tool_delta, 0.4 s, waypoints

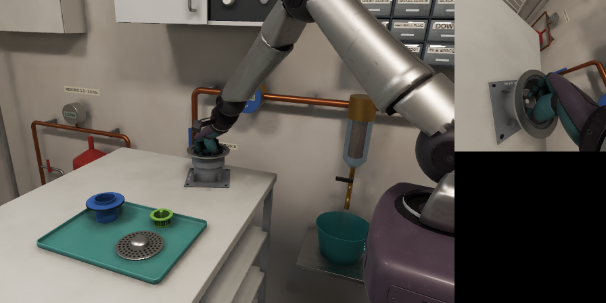R -48 401 976, 13 99 10, -70 2 72, 14, tips 16 26 125, 16 66 125, 6 44 74, -10 40 65, -21 39 59. Camera 452, 1 35 94, 100 -2 0

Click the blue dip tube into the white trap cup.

R512499423494503495532t499480499i499525499m500499499r500500501l501500500
